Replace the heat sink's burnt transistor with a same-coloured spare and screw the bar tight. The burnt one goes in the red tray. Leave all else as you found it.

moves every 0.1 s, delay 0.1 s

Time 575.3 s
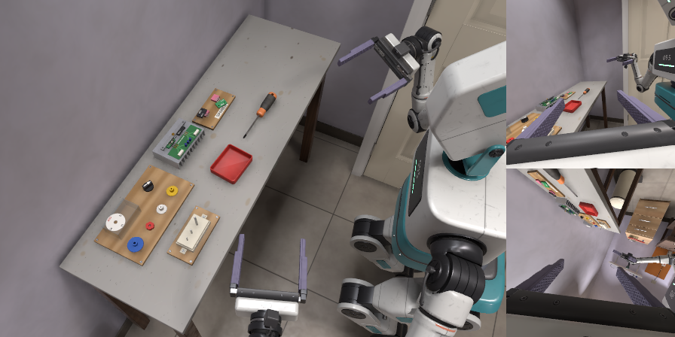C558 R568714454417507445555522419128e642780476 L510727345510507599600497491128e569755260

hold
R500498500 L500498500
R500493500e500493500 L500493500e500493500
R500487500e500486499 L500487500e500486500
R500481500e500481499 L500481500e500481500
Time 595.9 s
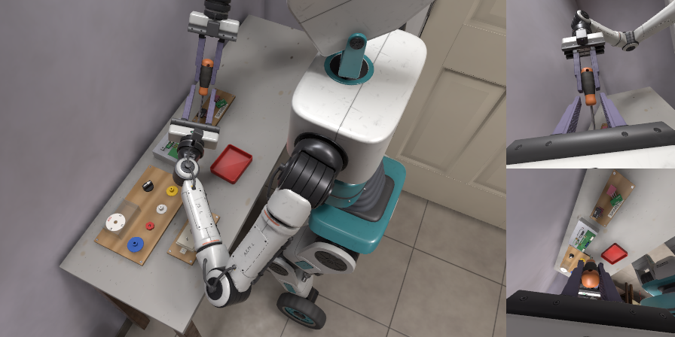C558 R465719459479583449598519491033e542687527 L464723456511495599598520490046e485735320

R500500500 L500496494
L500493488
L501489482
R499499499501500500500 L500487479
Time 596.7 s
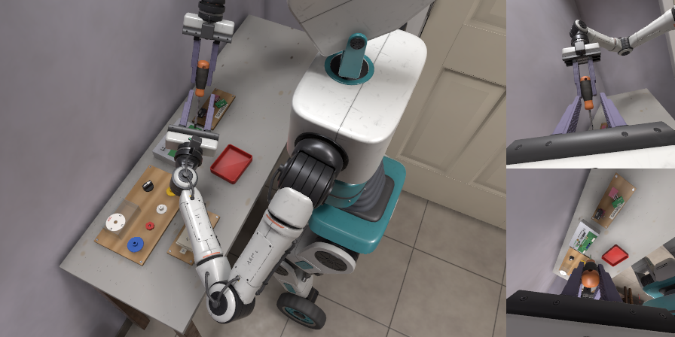C558 R461718457481587455598517492033e537685525 L464717446511496599598520490046e487730311

R469496484520501495500
R466496483521501494500
R467498484520501494500
R471500486518501496500
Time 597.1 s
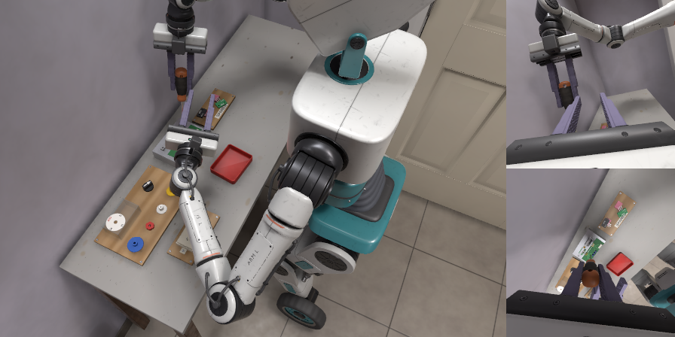C558 R448717450490598483599509495033e517672505 L464716445511495599598520490046e487729310

R478504489514501497500
R485508493509500498500
R491511497505500499500
R496510499
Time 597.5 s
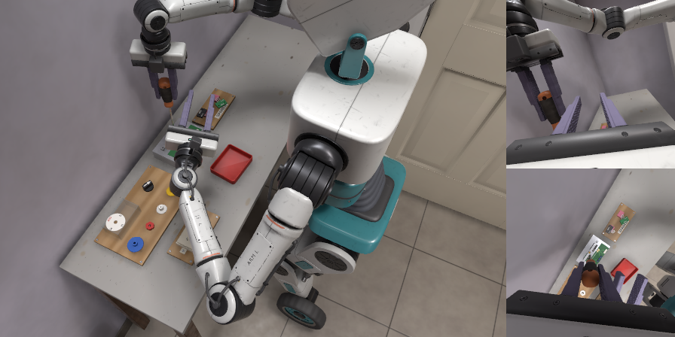C558 R439719446495600502600505496033e508666482 L464716445511495599598520490046e487729310

R499506500
hold
hold
hold
R500505500
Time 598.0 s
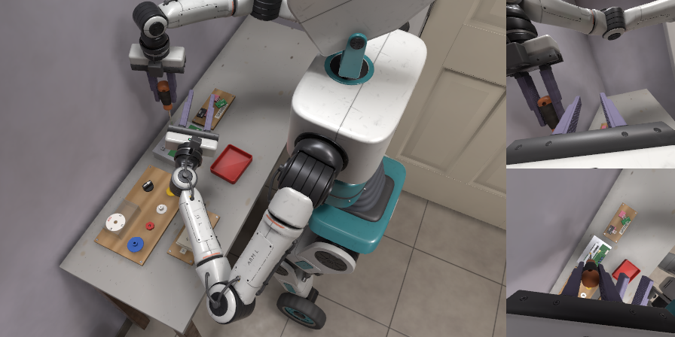C558 R439721446495600502600505496033e507667480 L464716445511495599598520490046e487729310

R499511500
R499515500
R499515500
R500512500
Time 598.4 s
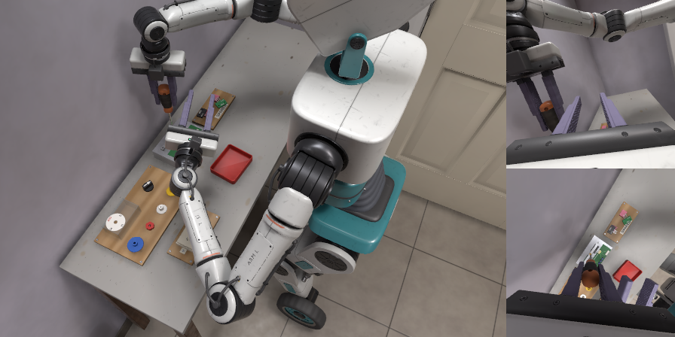C558 R439725446495600502600505496033e507669481 L464716445511495599598520490046e487729310

R500508500
R500506500500500500500
hold
hold
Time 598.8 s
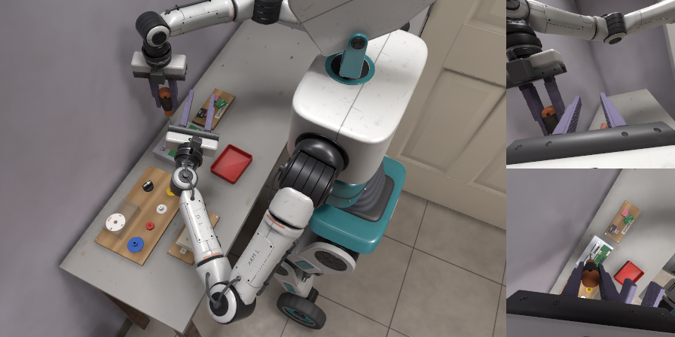C558 R439728446494600502600506496032e507671481 L464716445511495599598520490046e487729310

R500506500501476499500e500500501
R500506500502452499500e500499502
R499506500503442498500e500500499
R499507500503441498500
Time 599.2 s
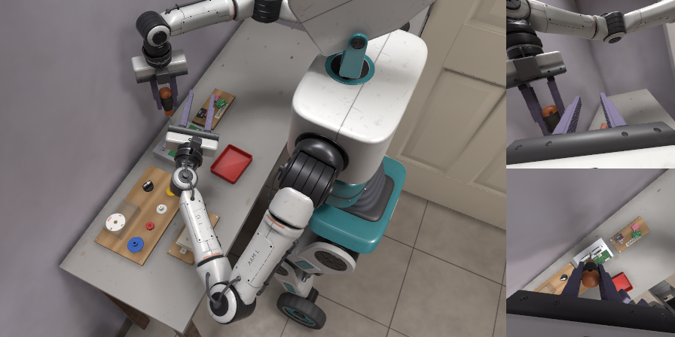C558 R439728446494600502592505540032e507670482 L464716445511495599598520490046e487729310

R499507499503441498500
R500507499503441498500
R500505499502441498500
R500505500502445498500e500500500
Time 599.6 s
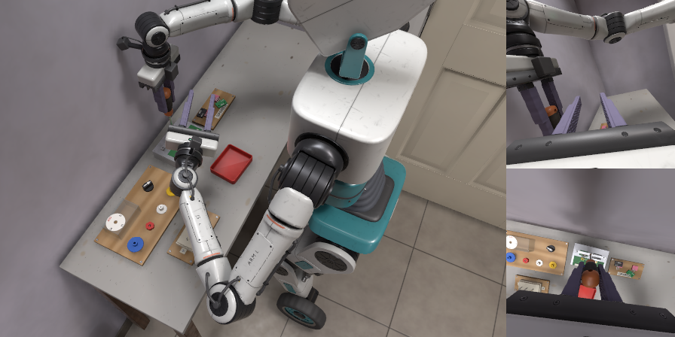C558 R438728446495600502529499596032e507671481 L464716445511495599598520490046e487730310

R500505500501465499500
hold
hold
R500505499500499499500
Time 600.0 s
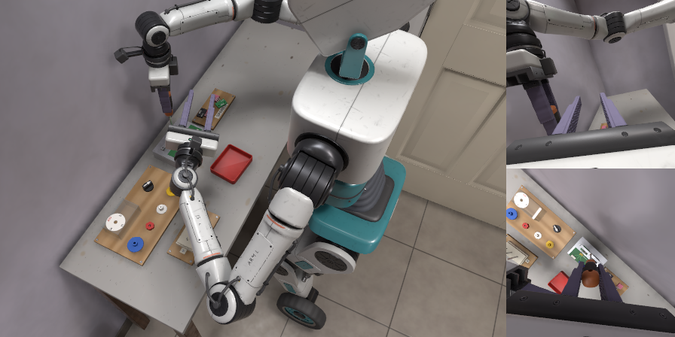C558 R438728446495600502488498599032e507670481 L464716445511495599598520490046e487729310

hold
hold
R500505500500482499500
R500504500501463499500
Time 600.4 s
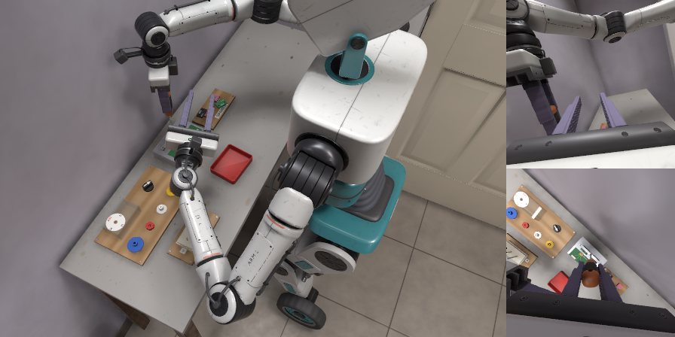C558 R438728446495600502477497597032e507670481 L464716445511495599598520490046e487729310

R500504499502456498500
R500504499502455498500
R500504499502455498500e501500499
R501503500501460499500e499498501
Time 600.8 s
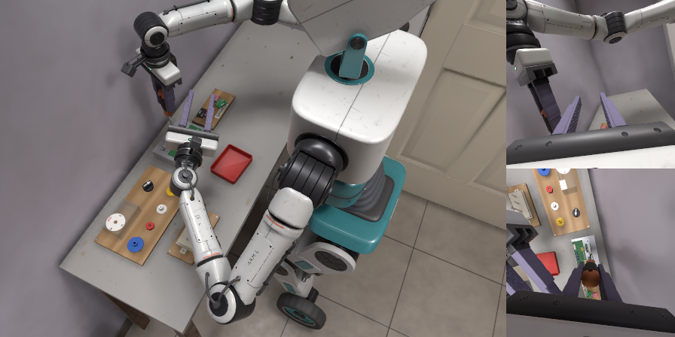C558 R438728446495600502428495569032e506671480 L464716445511495599598520490046e487730310

R501498500500483499500
R500493500499509500500
R500493499498534500500
R500496500498551501500
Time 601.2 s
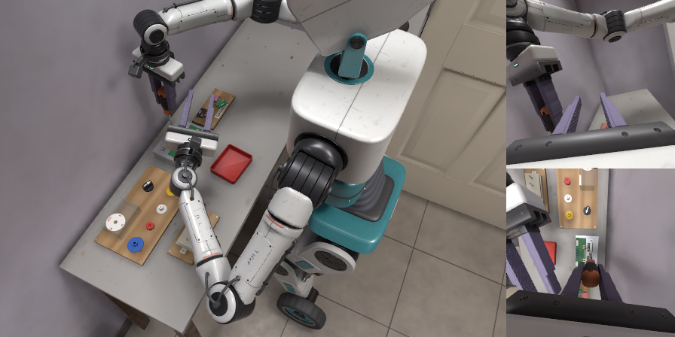C558 R438726446495600501421496561032e507669480 L464716445511495599598520490046e487729310

R500499501498558501500e500499500
R500500501497560501500
R500500501497560501500
R500500501497559501500e502497502
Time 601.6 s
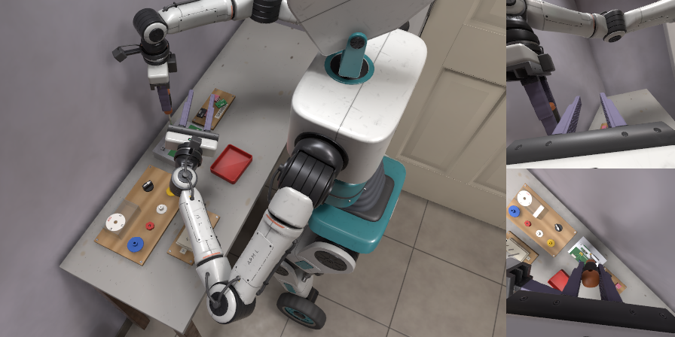C558 R438726446495600502506499600032e507670480 L464716445511495599598520490046e488729310

R500500500497559501500
R500499501497560502500
R501500500497560502500
R501500500497560501500
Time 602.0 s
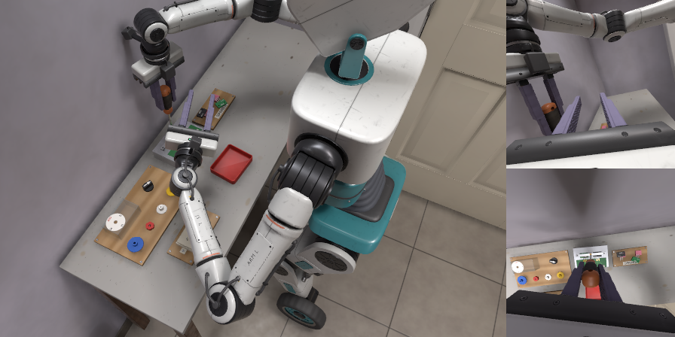C558 R438726446494600502575503566032e507669481 L464716445511495599598520490046e487730310

R501500500497560501500e500498500
R501500500497560501500
R500500500497560502500
R500503500497555501500
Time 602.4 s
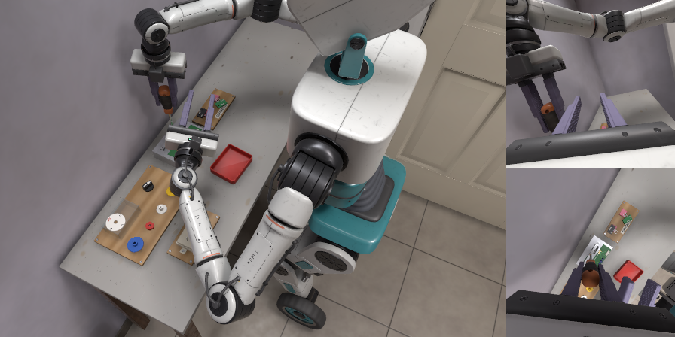C558 R439726446495600502596506472032e507669481 L464716445511495599598520490046e487729310

R500506500
R501508500500500500500
R500506500502473500500e501498502
R500503500503455499500
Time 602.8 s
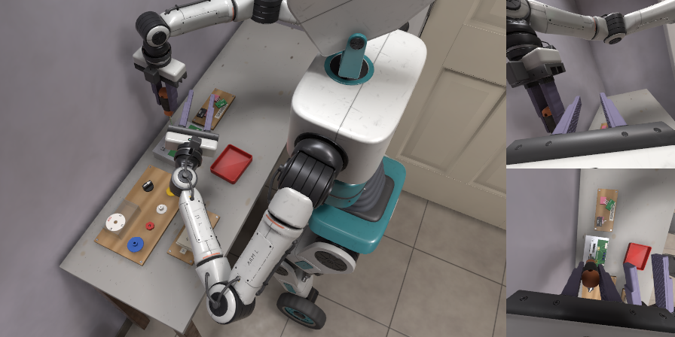C558 R439728446494600502593506464032e507670482 L464716445511495599598520490046e487730310

R499503500503448498500
R499503500503446498500
R499503501503446499500
R500503500503446499500e500500501
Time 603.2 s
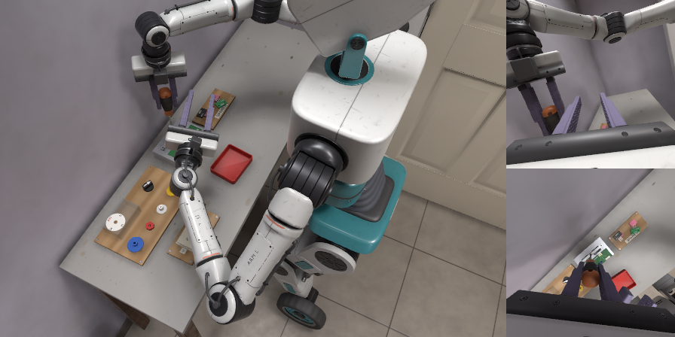C558 R438728446495600502595505531032e507670481 L464716445511495599598520490046e487730310

R499503500503446499500
R499503500503445498500
R499503500503445498500
R500503500503446499500e499500500
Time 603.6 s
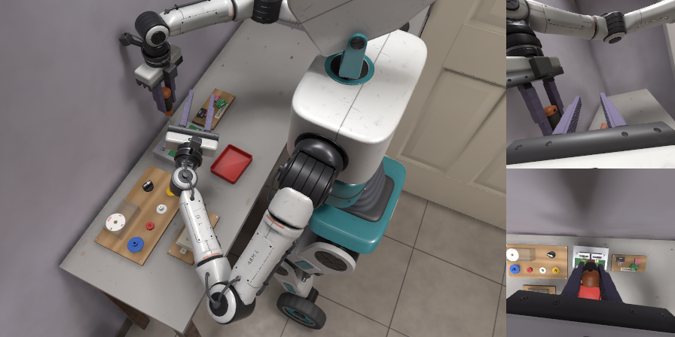C558 R438728446495600502535500594032e507671481 L464716445511495599598520490046e487730310

R500503499502446499500
R500503499502446498500
R500504499503446498500
R500504499503445498500e500498497
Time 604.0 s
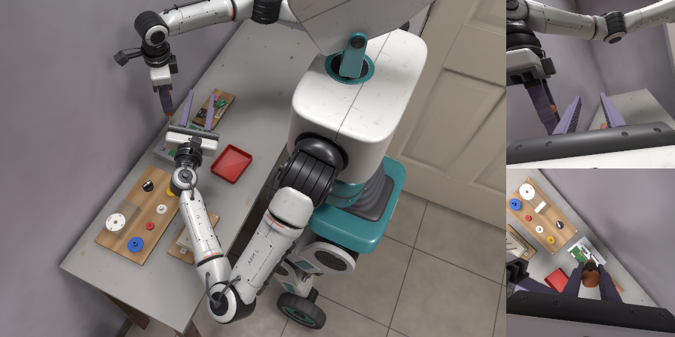C558 R438728446495600502467497594032e507670481 L464716445511495599598520490046e488729310

R501504499502445498500
R501503500502451498500
R501498500501477499500
R500493500499507500500
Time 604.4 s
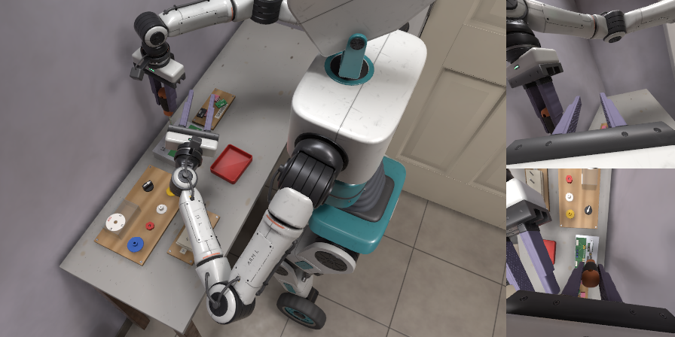C558 R438728445495600502413495549032e507670480 L464716445511495599598520490046e487730310

R500493500498534500500
R500496500498551501500e500498499
R500499500497558501500e500497501
R500500501497559501500
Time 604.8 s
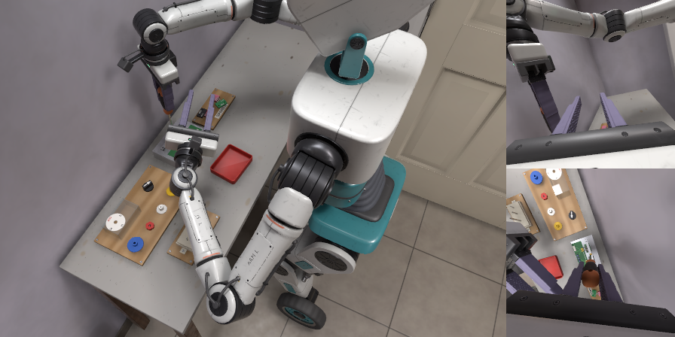C558 R438726445495600502452496588032e507669480 L464716445511495599598520490046e487729310

R500500501497560501500
R500500501497560501500
R500500501497560502500e501497503
R500500501497560502500
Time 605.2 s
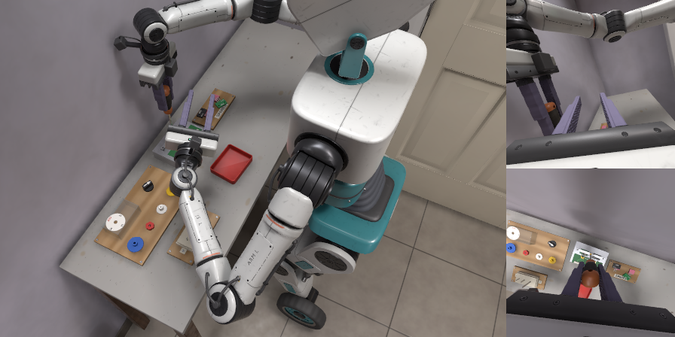C558 R438726446495600502539500592032e507669480 L464716445511495599598520490046e487729310

R500499500497560501500
R501500500497559501500
R501500500497559501500
R501500500497560502500e500499502
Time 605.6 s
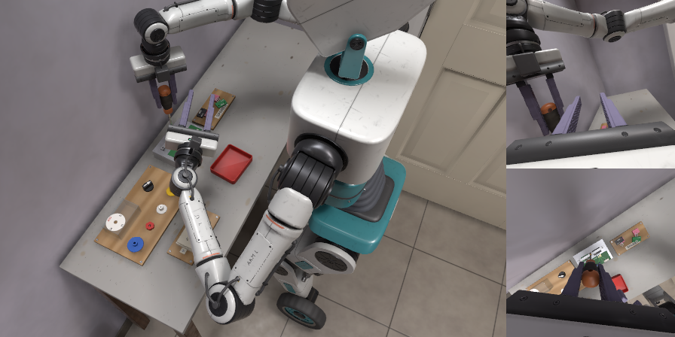C558 R438726446495600502596504528032e507669481 L464716445511495599598520490046e487730310

R501501500497560501500
R501502500497555501500
R500506500499530501500
R500508500500504500500e500502501
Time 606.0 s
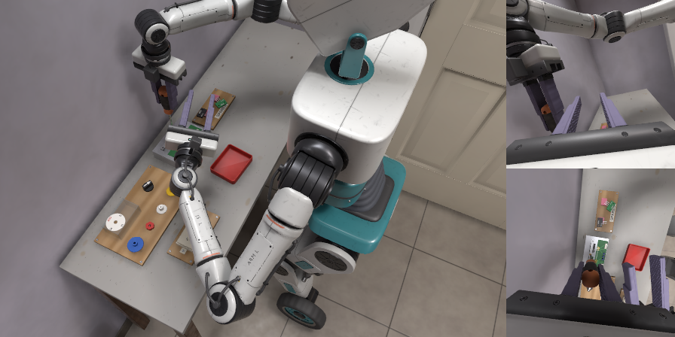C558 R439727446495600502586506449032e507670481 L464716445511495599598520490046e487729310

R500506499500495500500e500500501
hold
hold
hold
R500503500501478499500
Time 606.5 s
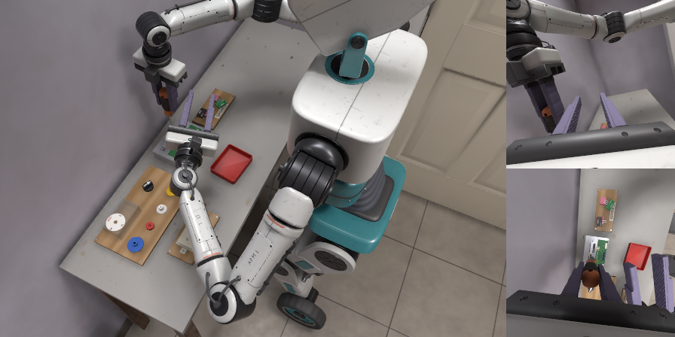C558 R439728446495600502587506451032e507670481 L464716445511495599598520490046e488729310

R499503500502455499500
R499503500503446499500
R499503500503446499500e499499499
R499503500503446499500
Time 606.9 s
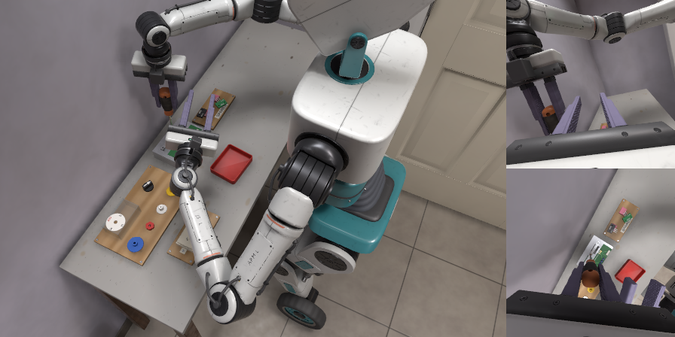C558 R438728446494600502599505511032e507670481 L464716445511495599598520490046e487729310

R499503500503446498500
R499503500503446498500
R500503500503445499500e500499501
R500503500502445499500
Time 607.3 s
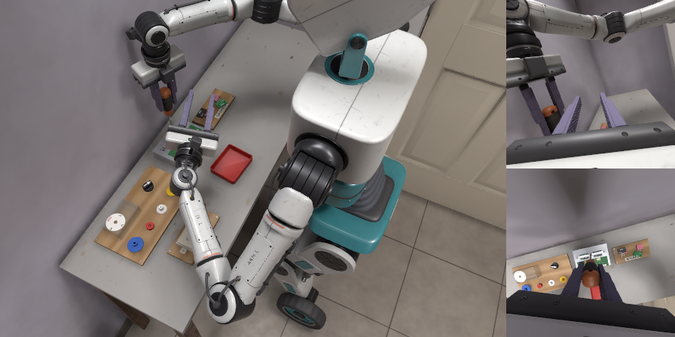C558 R438728446495600502569502572032e507670481 L464716445511495599598520490046e487729310

R500503500502446498500
R500503499503446498500
R500503498503445499500
R500503499503445498500e501498498
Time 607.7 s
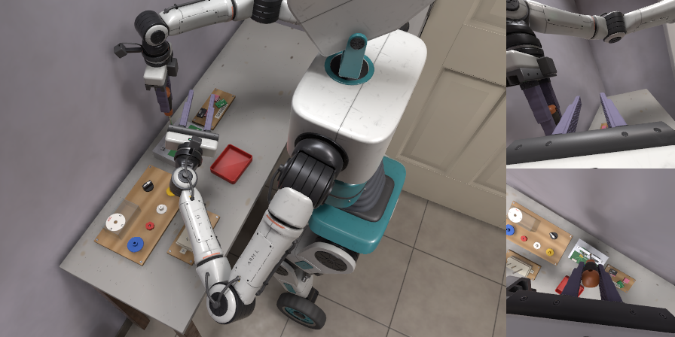C558 R438728446495600502486498599032e507670481 L464716445511495599598520490046e487730310

R500503499503446498500
R501503499503446498500
R501502500502451498500
R501498500501476499500
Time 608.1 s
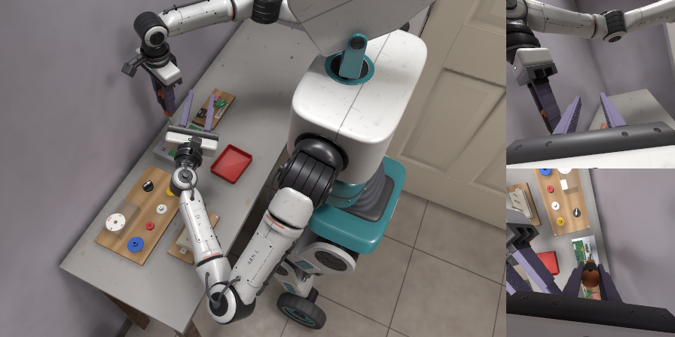C558 R438728445495600502420495560032e507670480 L464716445511495599598520490046e487729310

R501493500499507500500
R500493500498534500500
R499496501498551501500e501496499
R500500501498558501500e501497501
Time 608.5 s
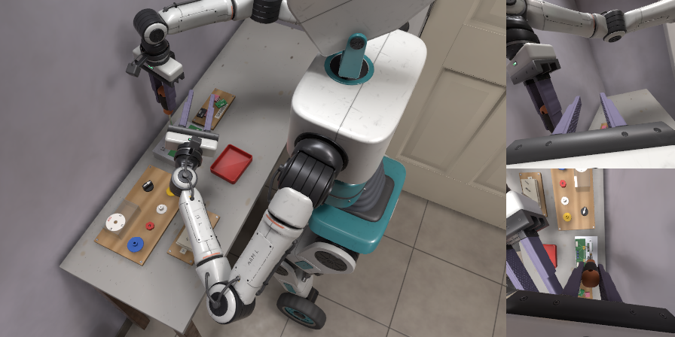C558 R438726445496600502434496575032e507669480 L464716445511495599598520490046e487729310

R500499501497559501500
R500500500496560501500
R500500500497560501500e501500501
R501500501498560501500
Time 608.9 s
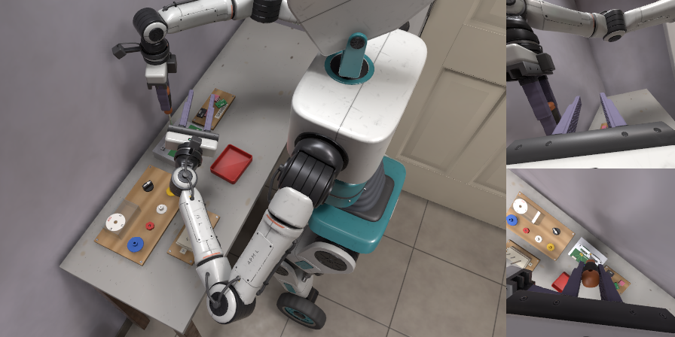C558 R438726446495600501506499600032e507669480 L464716445511495599598520490046e487729310

R500499501497560502500e501496503
R500500500497560502500
R501500500497560501500
R501500499497559501500
